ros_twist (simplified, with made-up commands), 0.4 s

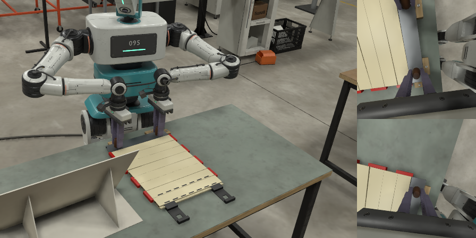R 345 -131 30, 1 0 -100, -96 -28 0, 25. L 308 65 27, 0 -1 -100, -98 -18 0, 25. Base. Camera 1731 -557 1006, -77 39 -50, 41 91 8

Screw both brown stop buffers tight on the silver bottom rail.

right_twist: {linear: {x: -0.001, y: -0.001, z: 0.000}, angular: {x: 0.00, y: 0.00, z: -1.15}}
right_gripper: {position: 0.007}
left_twist: {linear: {x: 0.000, y: 0.000, z: 0.000}, angular: {x: -0.01, y: 0.00, z: -1.17}}
left_gripper: {position: 0.007}
cmd_vel: {linear: {x: 0.000, y: 0.000}, angular: {z: 0.000}}
